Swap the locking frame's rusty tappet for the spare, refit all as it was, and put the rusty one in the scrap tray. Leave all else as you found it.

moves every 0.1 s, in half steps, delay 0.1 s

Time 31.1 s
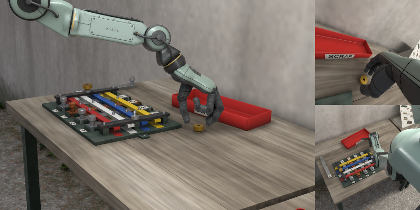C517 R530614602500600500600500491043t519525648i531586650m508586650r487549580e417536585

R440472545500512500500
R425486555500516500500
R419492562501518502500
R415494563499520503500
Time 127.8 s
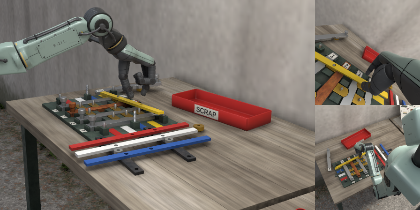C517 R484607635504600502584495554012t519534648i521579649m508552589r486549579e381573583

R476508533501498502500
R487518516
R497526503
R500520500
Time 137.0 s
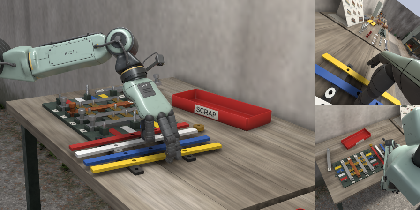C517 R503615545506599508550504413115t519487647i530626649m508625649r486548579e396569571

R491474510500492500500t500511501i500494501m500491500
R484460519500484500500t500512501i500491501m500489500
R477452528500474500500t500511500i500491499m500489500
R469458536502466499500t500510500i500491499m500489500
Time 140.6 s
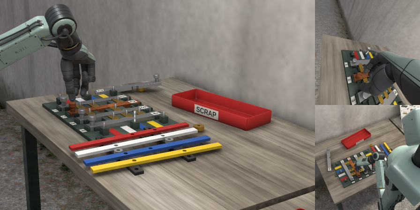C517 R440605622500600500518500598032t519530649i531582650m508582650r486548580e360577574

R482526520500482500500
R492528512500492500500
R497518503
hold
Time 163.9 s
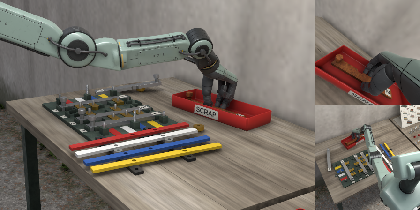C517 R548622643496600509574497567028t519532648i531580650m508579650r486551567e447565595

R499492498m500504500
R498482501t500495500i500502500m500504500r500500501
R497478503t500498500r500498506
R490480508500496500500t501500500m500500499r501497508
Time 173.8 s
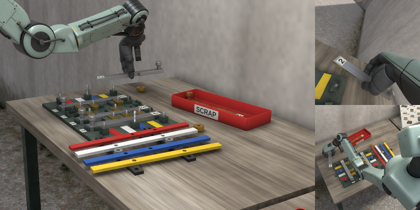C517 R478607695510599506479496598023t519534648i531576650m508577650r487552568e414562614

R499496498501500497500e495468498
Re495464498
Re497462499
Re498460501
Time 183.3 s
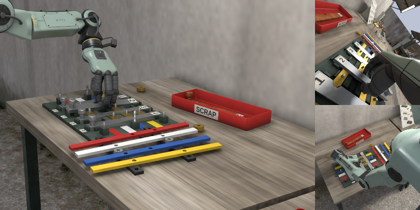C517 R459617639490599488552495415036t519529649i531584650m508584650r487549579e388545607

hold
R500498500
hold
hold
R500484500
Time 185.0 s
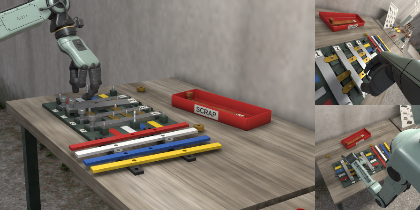C517 R443604625485598511582518446032t519531648i531581650m508582650r487548580e360556576

R476498477513482499500
R487512488508490499500
R494522496
R497518499501500502500
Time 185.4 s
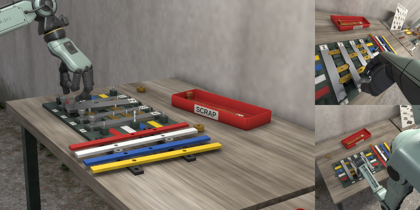C517 R439606622485597516587521455032t519531648i531581650m508582650r487548580e353556571

hold
hold
hold
hold
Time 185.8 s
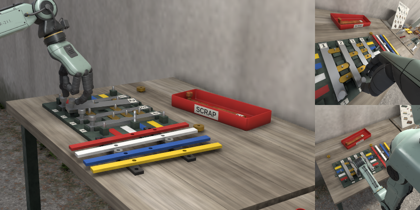C517 R439607622484597517586522455032t519531648i531581650m508582650r487548580e353556570

R500512504502500499500
R497522508503502501500t500501500i500498500m500499500
R495526509503504503500t500504500i500495500m500495500
R495524509i500495500
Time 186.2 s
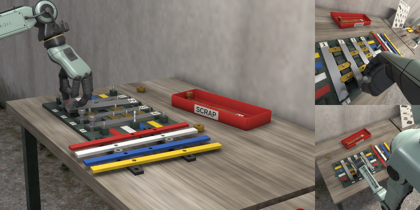C517 R439611623483597518585524454029t519532648i531579650m508580650r487548580e353556570

R498514505t500504500i500495500m500495500
Rt500503500i500495500m500495500
R500500500t500503500i500495500m500495500
Rt500504500i500494500m500495500
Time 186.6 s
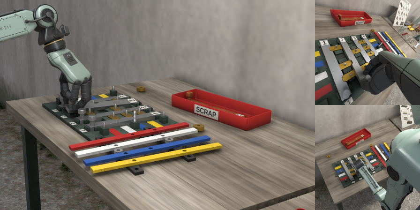C517 R438613624483597519585524454018t520536649i531573650m508573650r487548580e353556570

Rt500499500i500495500m500495500
Rt500501500i500499500m500499500
Rt500507498i499498498m500498498r500500499
Rt501517495i498493497m499494496r500500496
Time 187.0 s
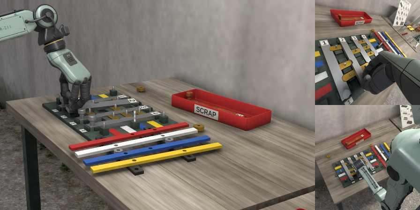C517 R438613624483597519585524454013t520537648i531569650m508570649r487548580e353556570

R500498500t502525492i498489496m499490495
R501494502497500499500t503521493i498489496r500500496
R501488504492500497500t503520493i498488496m500489496r500500497
R503486507485498495500t503520493r500500497
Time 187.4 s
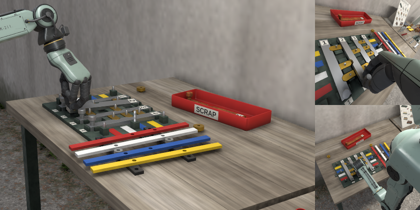C517 R438612624484597516586522453008t519541648i530568649m508569649r487549575e353556570

R504486511481496495500r500500497
R504486511478496494500t503521493r500501497
R504488511478496494500
R504494509483498494500r500501497
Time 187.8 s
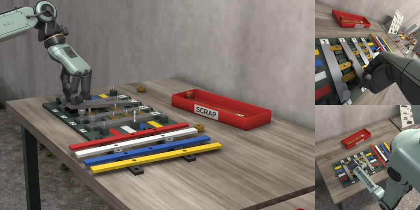C517 R439610625488599502588511453008t519541648i530567649m508568649r487549571e357556573

R505500507490498495500
R505502502
R504506500501500497500t503522492i498491496r500501498
R503510501503500497500
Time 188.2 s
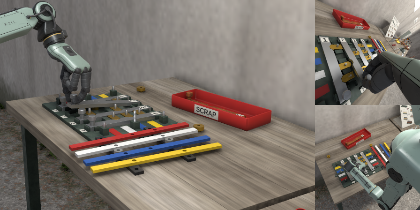C517 R439611626491599495588505453007t519541648i530566649m508568649r487550568e358556575

R501514502504500494500
R501514502505500491500
R500514500506500493500
R500514500506500493500
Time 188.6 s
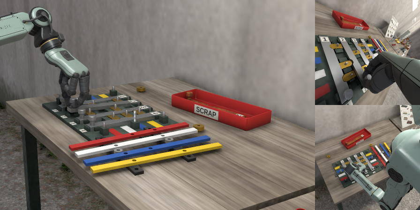C517 R438614625496600498588503453007t519541648i530566649m508568649r487551567e356556572

R499514498504500494500
R499510498502500495500
R499504498503500497500t503517495i499493498m499493497r500501500
Rt501506498i500498499m500498499
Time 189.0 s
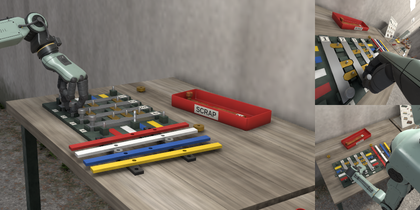C517 R438617625500600500589500453007t519541648i530566649m508568649r487551567e354556570

R502496499t500499500i499500500m501500500r500499500
Ri500501500m500501500r500499500
Rt499500500
Rt500500499i500501500m500501500
Rt500498499i500503499m500503499
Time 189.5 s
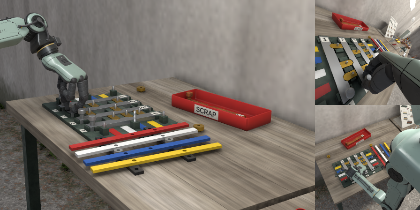C517 R438617625500600501588501453012t519538648i530568649m508570650r487551567e354556570

Rt500494500i500509500m500509500r500499504
Rt501490500i500514500m500513499r500499506
Rt501493501i500510501m500510500r500498507
Rt501498501m500504501r500499507
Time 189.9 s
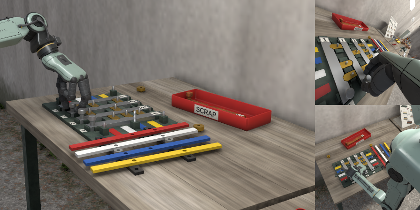C517 R438616625500600501588500453034t519529648i530581649m508582649r487549573e354556570

R500498500t500502501i501501501m500500501r500499506
R499484498t500502500r500500504
R499468498t500503500m500499500
R503458497t500502500i500499500
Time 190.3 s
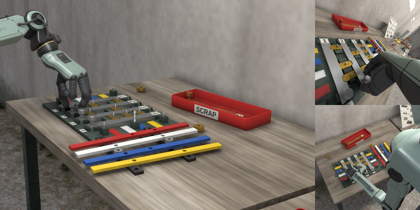C517 R438613625500600501588500453032t520531649i531582650m508582650r487548579e354556570

R509454490498502501500t500507499i499496499m500497499
R522468474498506501500t500501500i500498500m500499500
R536486456500510500500t500501500i500499500
R550498437500514500500t500507498i500496499m500497499r500500498
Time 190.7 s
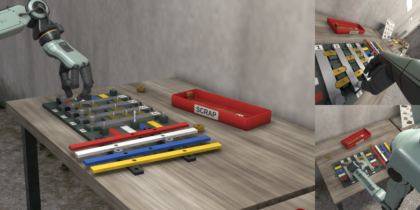C517 R443606619499600501586501450027t520534649i531580650m508581650r487548579e354556571

R561500426499516498500t500499500i500499500m500498500r500500501
R565502420497516499500r500500501
R565502419497516499500
R565500420499518498500
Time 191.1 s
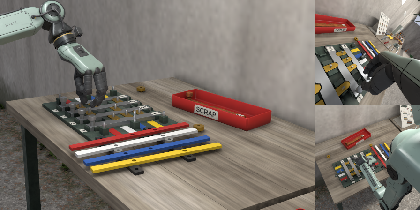C517 R457606602499600501580501440026t520534648i531578650m508579650r487548580e357556574

R565502419497518499500
R567500418497518497500
R565502419497518497500
R565502420497518499500
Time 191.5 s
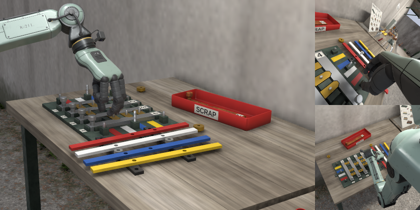C517 R472606584500600500571500429026t520533649i531578650m508579650r487548580e366556576

R565500420497518499500
R567500420499516496500
R567500420499516496500
R567500420497518499500
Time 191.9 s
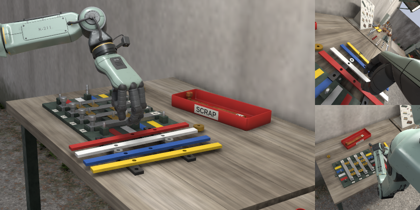C517 R486606566500600500561500421026t520533649i531578650m508579650r487548580e379554576

R565502420497518499500
R562514424497516499500
R559528432497516499500
R544536448499512498500
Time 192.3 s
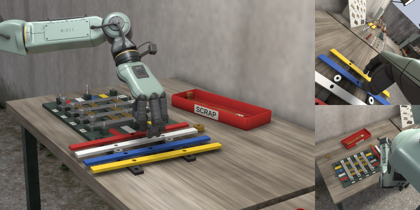C517 R500610550500600499550500413026t520533649i531578650m508579650r487548580e395549574

R529536465499508496500
R514524482
hold
R499502503
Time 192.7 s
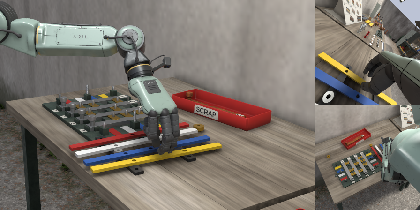C517 R504615544501600499547499412026t520533649i531578650m508579650r487548580e400546572

hold
hold
hold
R499512503
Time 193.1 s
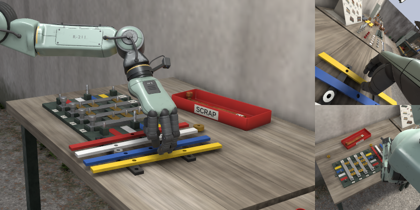C517 R504615545501600499547498412026t520533649i531578650m508579650r487548580e400546572

R500526504501500502500t500501500i500498500m500499500
R500530504t500505500i500495500m500495500
R499528503i500495500
R501516502t500504500i500495500m500495500
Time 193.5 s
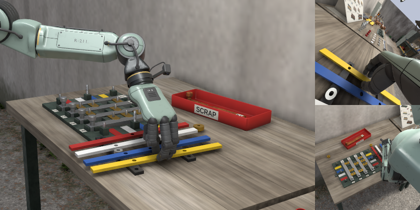C517 R504621545500600499547499412019t520537649i531575650m508575650r487548580e402546573

R500504500t500501500i500499500m500495500
Rt500505499i499497499m500498499r500500499
Rt502516495i499493497m500494497r500500497
R500498500t503526491i498488496m499490495r500500496
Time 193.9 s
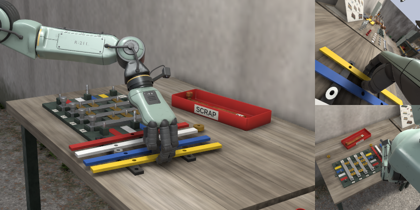C517 R504622545500600499547499412016t520538649i530573650m508573650r487548579e402546573

R500484500t503527490i498487495m499489494r500500496
R501466502i498486495m499487494r500500497
R499438509500496500500r500500497
R495418519500490500500r500500497
